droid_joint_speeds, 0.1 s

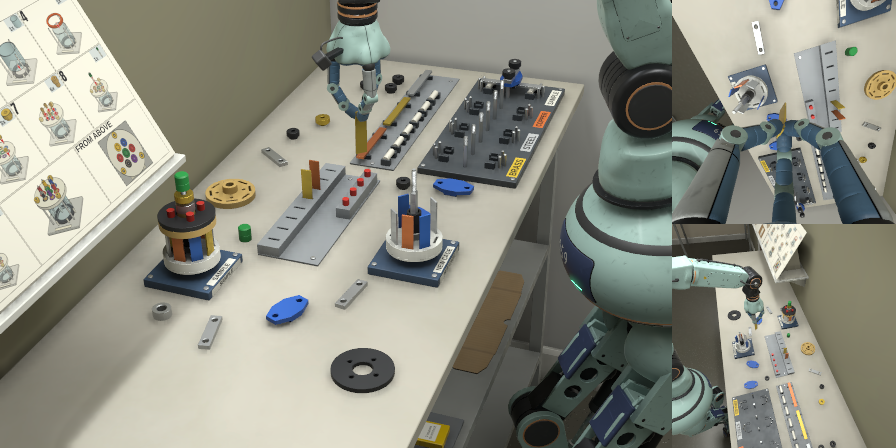R joints 9 4 106 1 62 67, 410 -63 258, 1 0 -100, 24 -97 0, 0, tips 0 -10 146, 6 4 146, -6 4 145. Torso joints 279. Base. Camera 636 1422 977, -10 -84 -52, -99 15 -4

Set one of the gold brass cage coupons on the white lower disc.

[-0.43, -0.56, 0.48, -0.07, 0.09, -0.43, 1.00, 0.000, 0.000, 0.000, 0.010, -0.002, 0.000, 0.000, 0.000, 0.000, 0.000, 0.000, 0.000, 0.00]
